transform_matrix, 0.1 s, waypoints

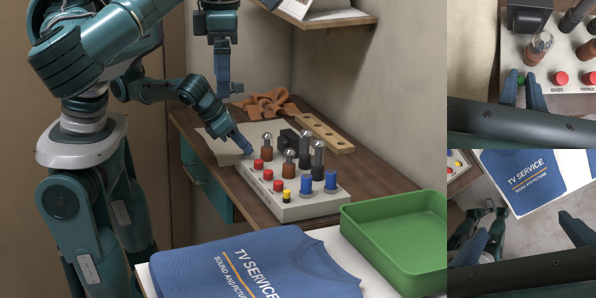R 330 -330 1209, 0 1 -100, 16 -99 -1, 110. L 338 142 874, 62 16 -77, 24 -97 -1, 14. Base. Camera 457 -1409 1567, -10 91 -41, 99 11 -1
right matrix: 0.987 0.163 0.002 0.330 0.163 -0.987 0.009 -0.330 0.004 -0.009 -1.000 1.209; gripper: 0.110
left matrix: 0.748 0.242 0.618 0.338 0.182 -0.970 0.160 0.142 0.638 -0.007 -0.770 0.874; gripper: 0.014
base: 0.000 0.000 0.000

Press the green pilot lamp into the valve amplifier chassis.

right matrix: 0.987 0.163 0.002 0.330 0.163 -0.987 0.010 -0.330 0.004 -0.009 -1.000 1.210
left matrix: 0.745 0.248 0.619 0.337 0.187 -0.969 0.163 0.141 0.640 -0.006 -0.768 0.868; gripper: 0.000
